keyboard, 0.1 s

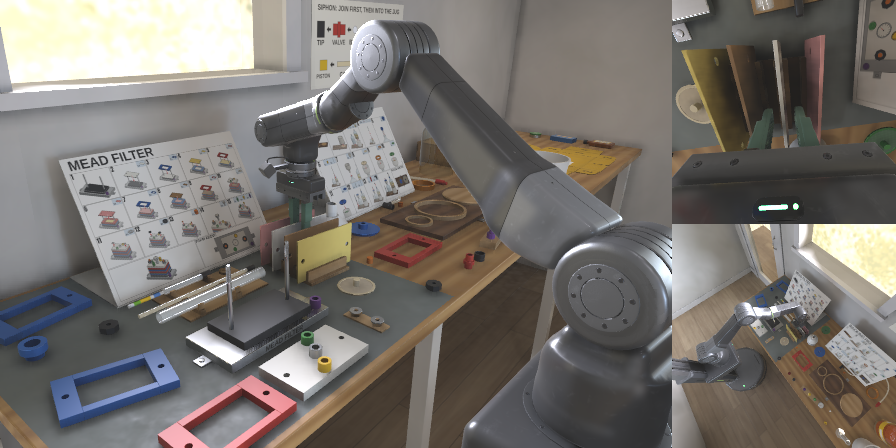R -69 428 1095, 0 100 0, -72 0 69, 26. Base. Camera 522, 1 36 93, 100 -3 0

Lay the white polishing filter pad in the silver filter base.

> x26
